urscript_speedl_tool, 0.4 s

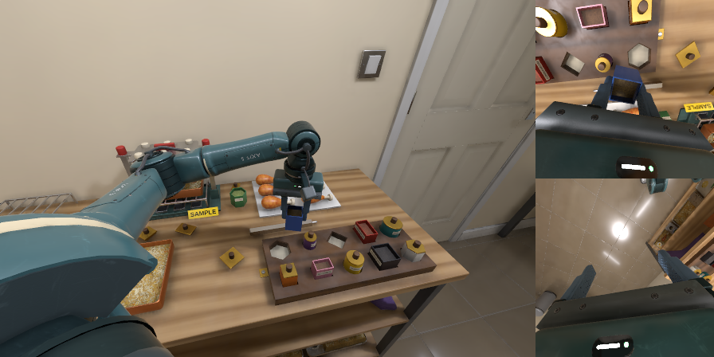R 499 194 -65, 0 100 0, -83 0 56, 110. L 69 387 400, -1 100 -1, -99 -1 14, 41. Base. Head 34 34. Camera 524, 0 57 82, 100 0 0

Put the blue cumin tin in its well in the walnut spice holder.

speedl(in_tool([0.000, 0.000, 0.000, 0.00, 0.00, 0.00]), a=5) # right
rq_move(0) # right
speedl(in_tool([-0.044, -0.205, 0.003, 0.00, 0.00, 0.70]), a=5) # left
rq_move(183) # left
set_base([0.000, 0.000, 0.000])
set_head([0.00, 0.00])
